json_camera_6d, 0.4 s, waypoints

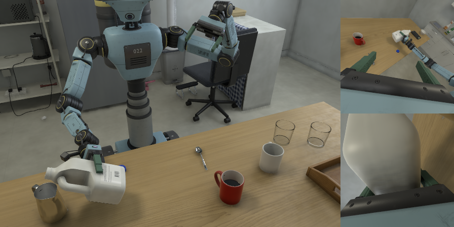R -248 222 887, 35 56 -75, -39 82 43, 92. L 122 -286 1103, -51 79 -33, -86 -43 28, 110. Camera 784, -2 -84 -54
{"right": {"position": [-0.248, 0.222, 0.887], "rotation": [-0.852, -0.137, -0.505, -0.385, 0.818, 0.428], "gripper": 0.092}, "left": {"position": [0.122, -0.286, 1.103], "rotation": [-0.078, -0.428, -0.900, -0.859, -0.430, 0.279], "gripper": 0.110}}

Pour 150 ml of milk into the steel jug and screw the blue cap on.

{"right": {"position": [-0.248, 0.217, 0.885], "rotation": [-0.855, -0.136, -0.500, -0.377, 0.824, 0.422], "gripper": 0.083}, "left": {"position": [0.122, -0.287, 1.104], "rotation": [-0.078, -0.429, -0.900, -0.858, -0.430, 0.280], "gripper": 0.110}}
